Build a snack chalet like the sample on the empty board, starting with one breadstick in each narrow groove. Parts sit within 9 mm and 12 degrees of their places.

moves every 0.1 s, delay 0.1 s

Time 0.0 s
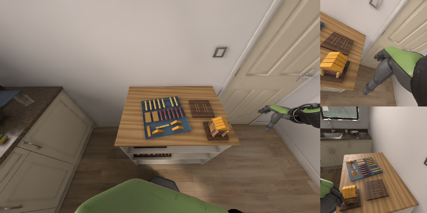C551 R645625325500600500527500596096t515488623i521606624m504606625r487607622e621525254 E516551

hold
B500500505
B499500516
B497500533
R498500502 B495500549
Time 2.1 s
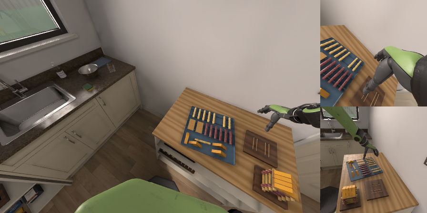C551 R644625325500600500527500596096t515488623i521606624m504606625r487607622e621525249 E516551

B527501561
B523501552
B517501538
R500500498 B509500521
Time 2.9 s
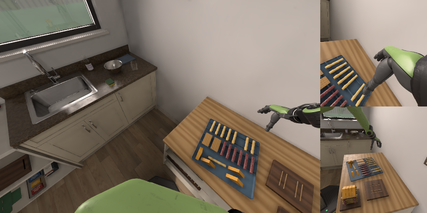C551 R645625325500600500527500596096t515488623i521606624m504606625r487607622e621525255 E516551

hold
hold
R500500500
hold
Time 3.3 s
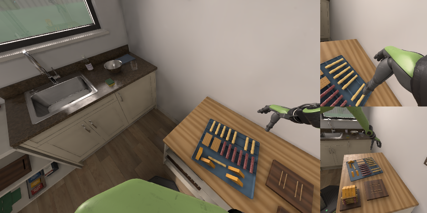C551 R645625324500600500527500596096t515488623i521606624m504606625r487607622e621525253 E516551

hold
hold
E497500
E482499
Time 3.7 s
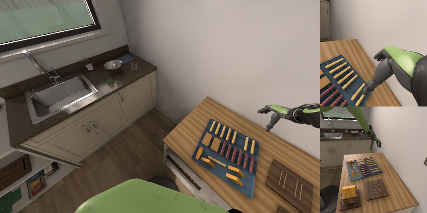C551 R645625325500600500527500596096t515488623i521606624m504606625r487607622e621525254 E516551

E455497
E421494
E389491
E365489
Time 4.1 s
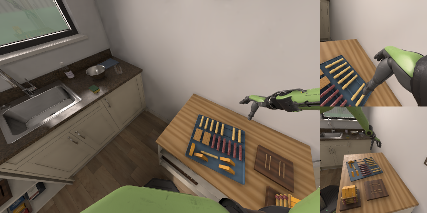C550 R623625350500600500507500600096t515488623i521606624m504606625r487607622e614525276 E504550

E351488
E349488
E359489
E382491
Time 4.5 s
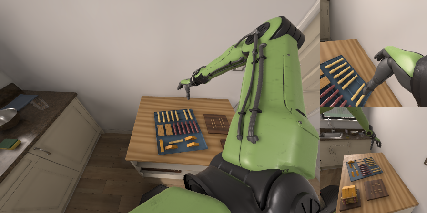C548 R533626396500600500449500586096t515488623i521606624m504606625r487607622e567526329 E469548

E414494
hold
hold
hold
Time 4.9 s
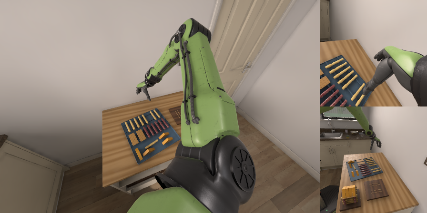C546 R472627394500600500422500562096t515488623i521606624m504606625r487607622e528527345 E449546

hold
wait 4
Ri499500500m500490500r500497501
Ri497500500m500466493r500476499
Ri495500500m501446471r501442481
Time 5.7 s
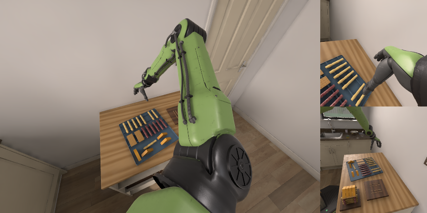C546 R470627394500600500421500561096t515488623i521606624m504604625r487606622e526527345 E448546

Ri495500500m502453457r502442455
Rm501476463r503465451
hold
Rm501498493
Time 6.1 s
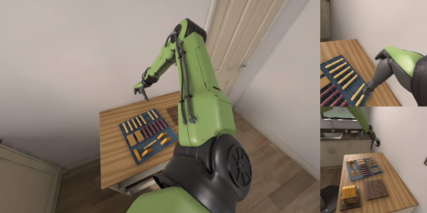C546 R470627394500600500421500561072t515488623i515605624m506545584r490540580e526527345 E448546

Rm501499495r500500495
R501500499t500503501i500492502r500501496
R509503492502500503500t500511502i500483502m500500498
R519506483505500506500t500511501i500484501
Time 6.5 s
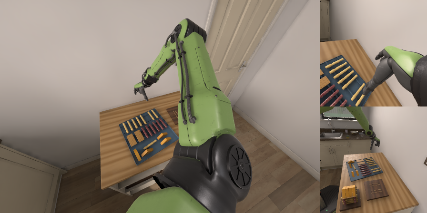C546 R470627394500600500421500561070t515488623i515603624m507543575r490540567e526527345 E448546

R526511472507500509500t500512500i500489500
R528514464509501510500t500509500i500490500
R525517459510502509500t500511500i500489500
R519518459510503507500t500511500i500489500
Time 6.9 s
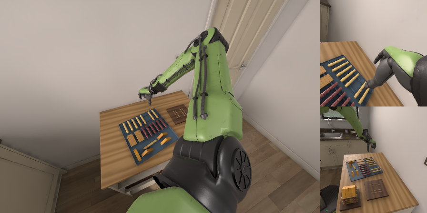C546 R479631384489599509422485561045t515503625i515584626m506543574r490540566e549534344 E448546

R515518460509504504500t500510500i500488500
R512518461507506501500t500510500i500494500
R512517462506507499500t500509500i500494500
R512517463505508497500t500510500i500496500
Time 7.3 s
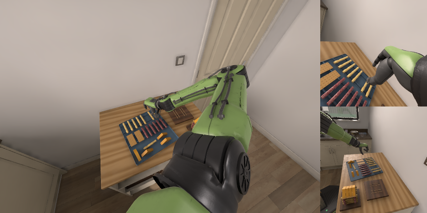C546 R485638368483596523427472563025t515516625i515571626m506543574r490540566e574560335 E448546

R511517463503509495500t500502499i500494499
R509518464501510493500t501512497i502484496m500500498r500500498
R506518464499509491500t500502499i500497499m500501500r500500499
R502517465496508489500t500511498i501492498m500500499r500500498
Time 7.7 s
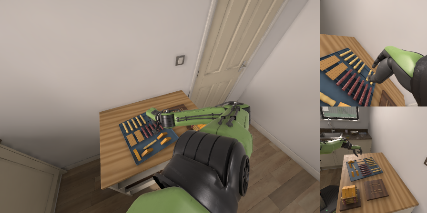C546 R490645353492595530434473570012t515526624i516562624m506543574r490540566e583592316 E448546

R497516466493507489500t499498501i499508502m500500501r500500501
R491513468490505490500
R486509475490503492500
R485504483492501494500
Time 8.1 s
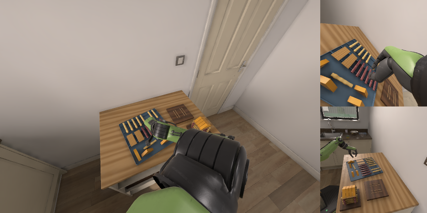C546 R490651339508597521439488578009t515529624i516563625m506543574r490540566e572621294 E448546

R489501491495500497500
hold
hold
hold
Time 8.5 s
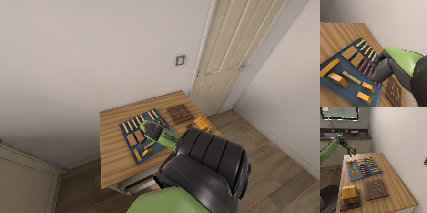C546 R486652334514598513439498579012t515527624i515566625m506544574r490540566e561630288 E448546

hold
R500504500
R500510500e501508499
R500517500e500517500
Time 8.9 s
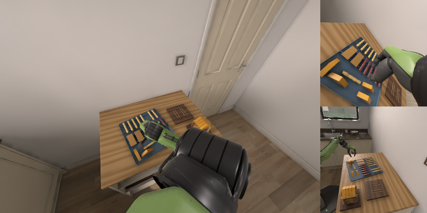C546 R486652334514598513439498579012t515527624i515566625m506544574r490540566e561630288 E448546

R500524500e500523499
R500528500e501523497
R500528499e501523498
R499525499e501523499
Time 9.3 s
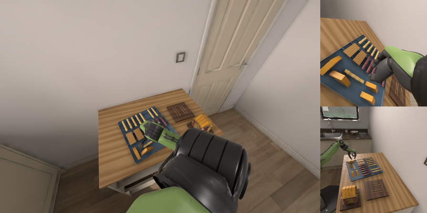C546 R486654335514598513439498579012t515527624i515566625m506544574r490540566e561630287 E448546

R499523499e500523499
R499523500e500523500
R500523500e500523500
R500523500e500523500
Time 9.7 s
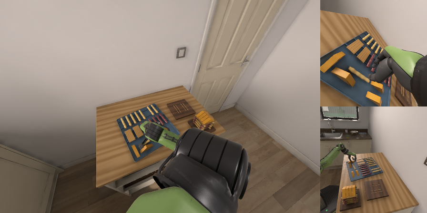C546 R486654335513598513439498579012t515527624i515566625m506544574r490540566e561630287 E448546

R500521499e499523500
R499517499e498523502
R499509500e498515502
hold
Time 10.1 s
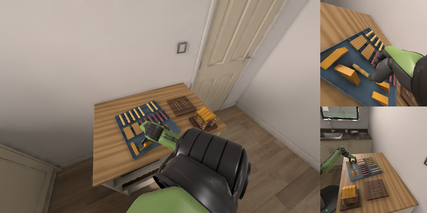C546 R486653334513598513439498579012t515527624i515566625m506544574r490540566e561630287 E448546

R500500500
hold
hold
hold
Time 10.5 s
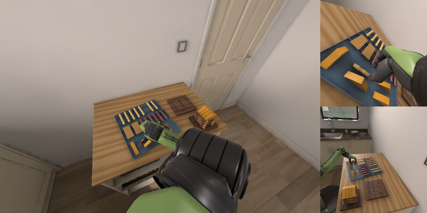C546 R486652334514598513439498579012t515527624i515566625m506544574r490540566e561630288 E448546

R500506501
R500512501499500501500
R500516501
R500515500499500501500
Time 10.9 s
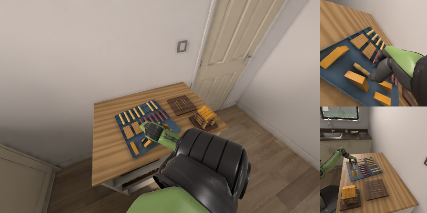C546 R486655335513598513439498579012t515527624i515566625m506544574r490540566e562630287 E448546

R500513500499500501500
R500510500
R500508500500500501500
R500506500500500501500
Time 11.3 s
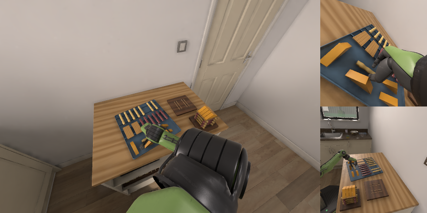C546 R486660335512599511439498579012t515527624i515566625m506544574r490540566e563630285 E448546

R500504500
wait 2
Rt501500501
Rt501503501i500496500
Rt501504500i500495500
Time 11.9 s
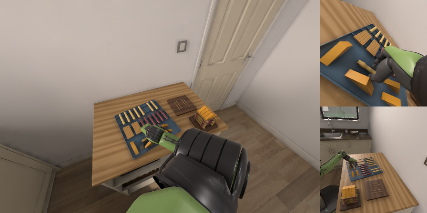C546 R485662335511599511439498579012t514527624i515566625m506544574r490540566e563630284 E448546

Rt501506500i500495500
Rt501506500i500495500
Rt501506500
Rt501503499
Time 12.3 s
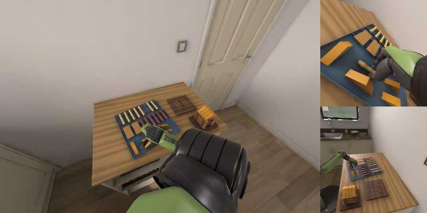C546 R485662335511599511439498579006t514531625i515560626m506544574r490540566e563630284 E448546

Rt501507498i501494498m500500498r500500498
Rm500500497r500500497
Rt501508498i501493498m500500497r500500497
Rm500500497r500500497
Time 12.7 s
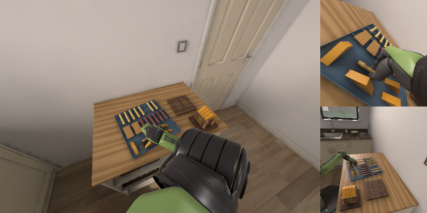C546 R485662335511599511439498579004t514532625i516558625m506544572r490540564e563630284 E448546

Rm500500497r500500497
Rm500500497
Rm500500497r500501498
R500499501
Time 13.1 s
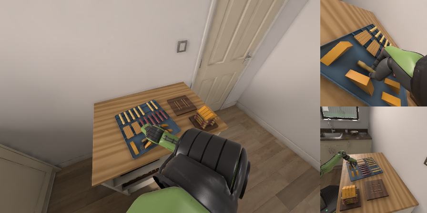C546 R485662335511599511439498579004t514532625i516558626m507544568r490540560e563630284 E448546

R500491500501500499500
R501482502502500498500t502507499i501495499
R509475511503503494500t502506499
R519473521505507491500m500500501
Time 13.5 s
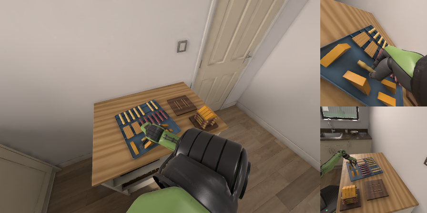C546 R486657335513598512439498580004t515532625i516559626m507544567r490541559e563629286 E448546

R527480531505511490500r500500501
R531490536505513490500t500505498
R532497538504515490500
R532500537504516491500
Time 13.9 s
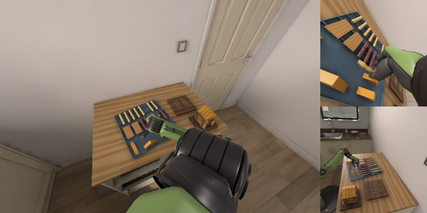C546 R498650348529594516453500588004t515532625i516559626m507544568r490541560e565623299 E448546

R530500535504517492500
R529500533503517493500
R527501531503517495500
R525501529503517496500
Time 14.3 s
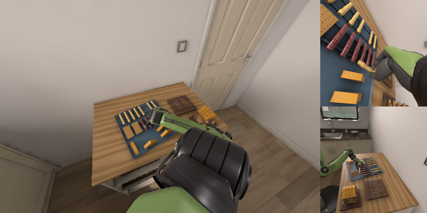C546 R510651362542590511475500597004t515532624i516559626m507544568r490541560e566617308 E448546

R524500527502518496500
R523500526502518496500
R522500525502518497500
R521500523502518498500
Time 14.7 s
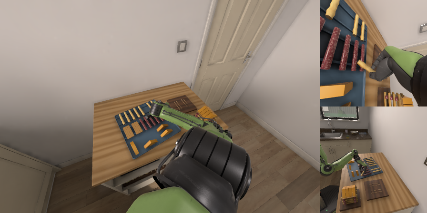C546 R520651373548588501501498600004t515532624i516559626m507544568r490541560e564614314 E448546

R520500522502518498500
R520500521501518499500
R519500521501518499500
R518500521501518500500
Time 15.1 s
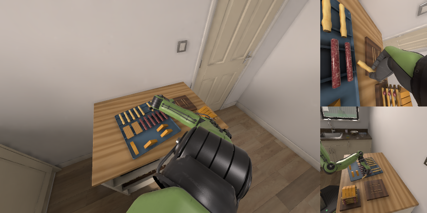C546 R528651382549587490527496596004t515532624i516559626m507544568r490541560e559612319 E448546

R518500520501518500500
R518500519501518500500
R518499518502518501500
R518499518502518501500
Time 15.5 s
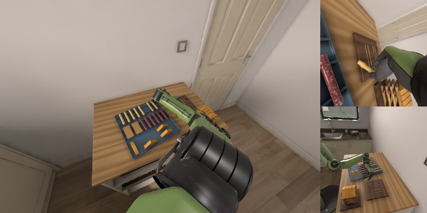C546 R535652390544587478551496586004t515532624i516559626m507544568r490541560e553610324 E448546

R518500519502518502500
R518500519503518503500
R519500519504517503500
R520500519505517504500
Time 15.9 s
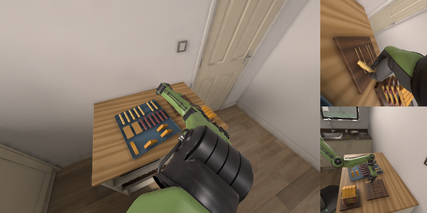C546 R542652398534589470572496569004t515532624i516559626m507544568r490541560e547606330 E448546

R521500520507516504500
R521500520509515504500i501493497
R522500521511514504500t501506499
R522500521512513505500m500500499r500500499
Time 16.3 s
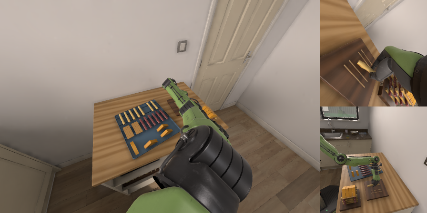C546 R550652406521594473586495550004t514532624i516558626m507544568r490541560e542601335 E448546

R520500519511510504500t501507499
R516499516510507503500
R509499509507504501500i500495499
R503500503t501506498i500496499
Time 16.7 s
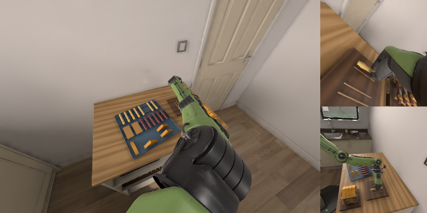C546 R558652414513598485593494537004t514532625i516558625m507544567r490541559e541595338 E448546

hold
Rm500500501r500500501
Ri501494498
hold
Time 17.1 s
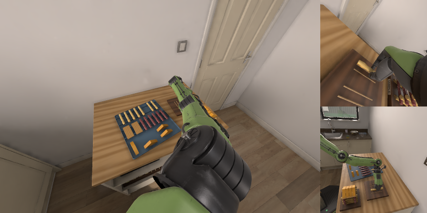C546 R558653414513598486593493536004t515532624i516558626m507544568r490541560e541595339 E448546

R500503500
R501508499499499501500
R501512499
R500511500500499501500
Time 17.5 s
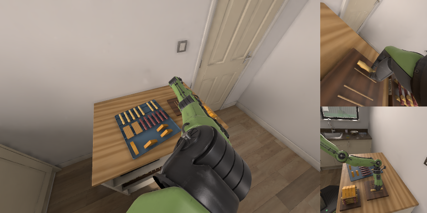C546 R558655414512598486593494537004t515532624i516558625m507544568r490541560e541595339 E448546

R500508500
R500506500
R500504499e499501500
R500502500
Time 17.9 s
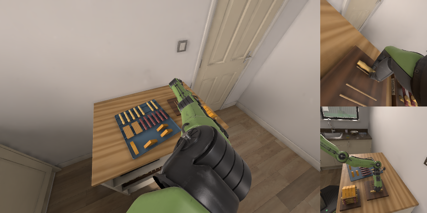C546 R558657414512598486592494538004t515532624i516558625m507544568r490541560e540595338 E448546

hold
R500501499500500500500
R500500500
Rt500503499i500498499
Rt501500500i500499500
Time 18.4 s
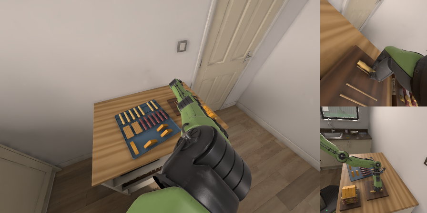C546 R558658414511598486592495538004t515532624i516558625m507544568r490541560e540596338 E448546

Rt500498500i500501500
Rt500497500i500502500
Rt500496500i500504500
Rt500496500i499504500
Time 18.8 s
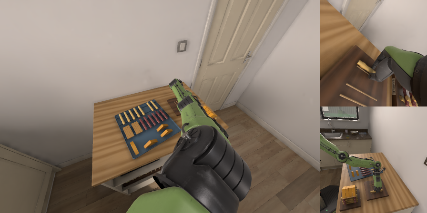C546 R558658414511598486592495538008t514529624i516560625m507544568r490541560e539596338 E448546

hold
Rt500497500
Ri500501500
Rt500499500
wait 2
R500493500t501500500i500502500m500500502r500499503
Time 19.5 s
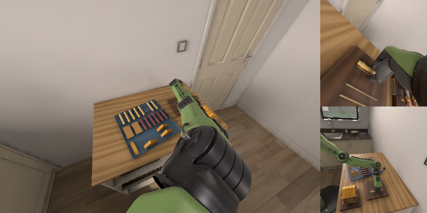C546 R558658414511598486592495538013t514525624i515564625m507544568r490541560e539596338 E448546

R499486500499500499500m500499504r500499504
R499481500499501499500t501502500i500502500r500499504
R500482500499501499500m499500503
R500488500m499500502r500500502
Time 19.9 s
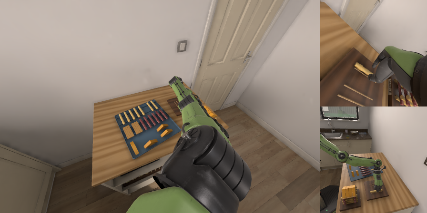C546 R558653414513598485593494537013t515526624i515566625m507543572r490540565e540595339 E448546

Rm500500502
hold
hold
B500500505
B500500519
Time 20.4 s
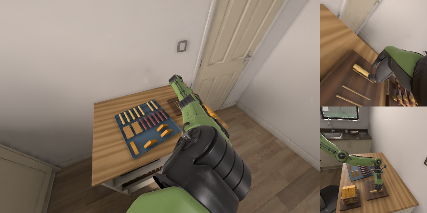C546 R558651414513598484593494537012t515527624i515566625m507543574r490540566e541594339 E448546

R499500499 B500500538
R497500500 B500500553
B500500559
R498499499 B500500554
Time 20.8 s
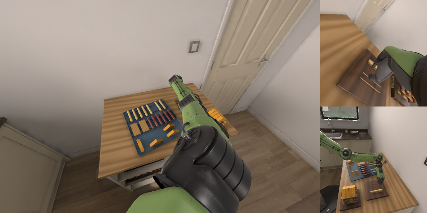C546 R558651414513598485593494537012t515527624i515566625m507543574r490540566e543594338 E448546

B500500540
B500500520
R503500500500500500500
R503500500
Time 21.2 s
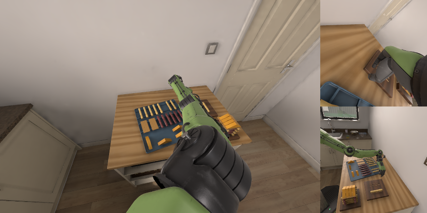C546 R558651414513598485593493537012t515527624i515566625m507543574r490540566e541594339 E448546

hold
hold
hold
R488500497505501498500
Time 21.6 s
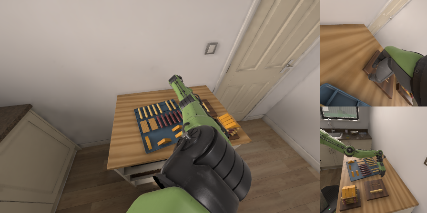C546 R558651414513598484593493537012t515527624i515566625m507543574r490540566e541594339 E448546

R477500494511502497500
R472501492515501497500
R474500492516499499500
R476501493516497500500
